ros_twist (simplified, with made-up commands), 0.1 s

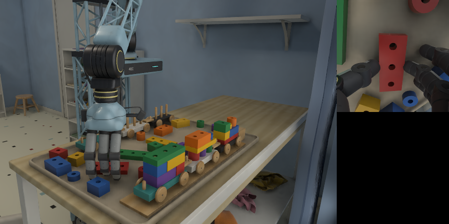R 599 -616 32, 2 -2 -100, 59 -81 3, 37, tips 0 -33 172, 30 50 178, 0 27 179, -30 50 178. Base. Camera 1096 -1063 357, -54 80 -26, 82 57 2

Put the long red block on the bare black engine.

twist: {linear: {x: -0.026, y: 0.071, z: 0.064}, angular: {x: 0.00, y: 0.00, z: 0.04}}
gripper: {position: 0.022}
thumb: {thumb_x: 0.000, thumb_y: 0.000, thumb_z: 0.000}
index: {index_x: 0.000, index_y: 0.000, index_z: 0.000}
middle: {middle_x: 0.000, middle_y: 0.000, middle_z: 0.000}
ring: {ring_x: 0.000, ring_y: 0.000, ring_z: 0.000}
cmd_vel: {linear: {x: 0.000, y: 0.000}, angular: {z: 0.00}}
